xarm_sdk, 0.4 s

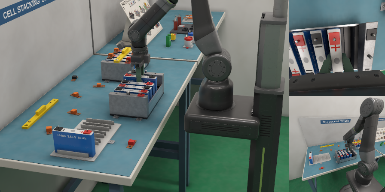R 397 -17 104, 0 0 -100, 0 -100 0, 27. Base. Camera -181 1769 845, 27 -87 -40, -96 -29 -3
arm.set_servo_cartesian([397.1, -17.5, 104.2, -179.7, 0.1, 0.0])
arm.set_gripper_position(207)
base.move(0.0, 0.0, 0.0)

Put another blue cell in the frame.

arm.set_servo_cartesian([396.3, -18.0, 87.3, -179.9, 0.1, 0.0])
arm.set_gripper_position(284)
